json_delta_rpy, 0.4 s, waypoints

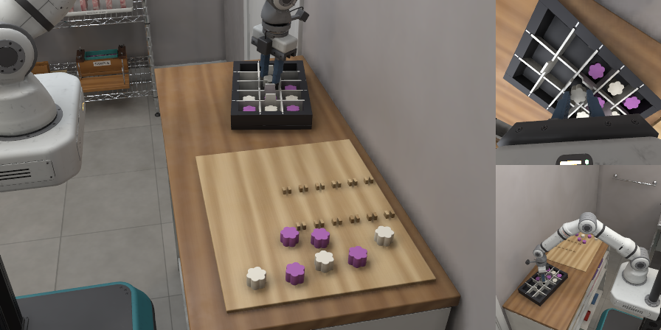R 632 209 73, -7 10 -99, 55 -83 -12, 31. Base. Camera 325 -1080 723, 15 80 -57, 98 -19 -1

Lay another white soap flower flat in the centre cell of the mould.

{"arm": {"position": {"x": 0.3, "y": -0.4, "z": -10.1}, "grip": 0.25}, "base": {"forward": 0.2, "left": 0.0, "turn_left": 0.0}}
